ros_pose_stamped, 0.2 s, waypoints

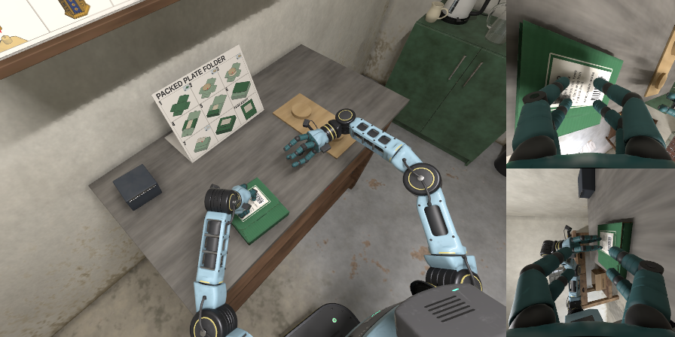R 628 -151 972, 9 95 -29, 2 -29 -96, 50, tips 18 -33 131, 19 33 131, -19 33 132, -19 -33 131. L 609 44 893, 22 -50 -84, 32 -77 55, 33, tips 19 11 131, 19 -38 135, -19 -37 135, -19 11 131. Base. Camera 222 275 1745, 47 -31 -83, -56 -83 0
right_pose: {position: {x: 0.6278, y: -0.1513, z: 0.9724}, orientation: {x: -0.801, y: 0.019, z: -0.043, w: 0.596}}
right_gripper: {position: 0.0499}
right_thumb: {thumb_x: 0.0185, thumb_y: -0.0332, thumb_z: 0.1313}
right_index: {index_x: 0.0186, index_y: 0.0329, index_z: 0.1310}
right_middle: {middle_x: -0.0186, middle_y: 0.0325, middle_z: 0.1316}
right_ring: {ring_x: -0.0186, ring_y: -0.0331, ring_z: 0.1313}
left_pose: {position: {x: 0.6094, y: 0.0442, z: 0.8931}, orientation: {x: 0.939, y: 0.188, z: 0.060, w: 0.281}}
left_gripper: {position: 0.0327}
left_thumb: {thumb_x: 0.0188, thumb_y: 0.0111, thumb_z: 0.1314}
left_index: {index_x: 0.0186, index_y: -0.0378, index_z: 0.1350}
left_middle: {middle_x: -0.0186, middle_y: -0.0373, middle_z: 0.1352}
left_ring: {ring_x: -0.0186, ring_y: 0.0114, ring_z: 0.1312}
base: {forward: 0.0000, left: 0.0000, turn_left: 0.000}

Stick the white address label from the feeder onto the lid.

right_pose: {position: {x: 0.6303, y: -0.1600, z: 0.9766}, orientation: {x: -0.795, y: 0.020, z: -0.041, w: 0.605}}
right_gripper: {position: 0.0501}
right_thumb: {thumb_x: 0.0185, thumb_y: -0.0333, thumb_z: 0.1313}
right_index: {index_x: 0.0186, index_y: 0.0331, index_z: 0.1310}
right_middle: {middle_x: -0.0186, middle_y: 0.0327, middle_z: 0.1315}
right_ring: {ring_x: -0.0186, ring_y: -0.0330, ring_z: 0.1315}
left_pose: {position: {x: 0.6119, y: 0.0346, z: 0.8682}, orientation: {x: 0.937, y: 0.191, z: 0.057, w: 0.288}}
left_gripper: {position: 0.0200}
left_thumb: {thumb_x: 0.0188, thumb_y: 0.0115, thumb_z: 0.1312}
left_index: {index_x: 0.0186, index_y: -0.0234, index_z: 0.1350}
left_middle: {middle_x: -0.0186, middle_y: -0.0230, middle_z: 0.1347}
left_ring: {ring_x: -0.0186, ring_y: 0.0114, ring_z: 0.1306}
base: {forward: 0.0001, left: -0.0002, turn_left: 0.000}
